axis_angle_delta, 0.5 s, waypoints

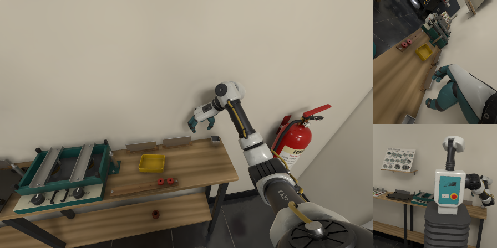R 533 -368 155, 19 -7 -98, 35 94 0, 53, tips 14 13 124, 24 81 125, 6 81 125, -10 40 66, -21 39 60. Base. Head -28 40. Camera 73 -47 662, 67 -35 -65, -46 -89 0

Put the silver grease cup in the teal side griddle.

position: 0.0 0.0 0.0; rotation: -0.87 0.49 -0.11 0.1; gripper: 5.3; thumb: 0.0 0.0 -0.1; index: 0.0 0.0 0.0; middle: 0.0 0.0 0.0; ring: 0.0 0.0 0.0; little: 0.0 0.0 0.0
base: -1.4 -4.9 -2.4
